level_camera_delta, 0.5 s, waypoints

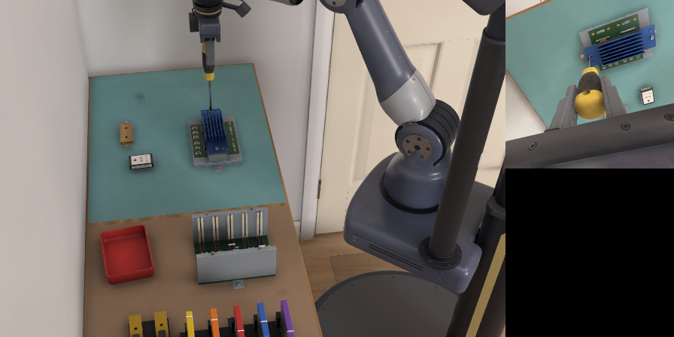R -103 1031 1481, -1 100 0, 12 0 -99, 31. Base. Camera 1245, 0 69 72, 100 0 0

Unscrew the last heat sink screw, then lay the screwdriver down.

R498503501502362500469
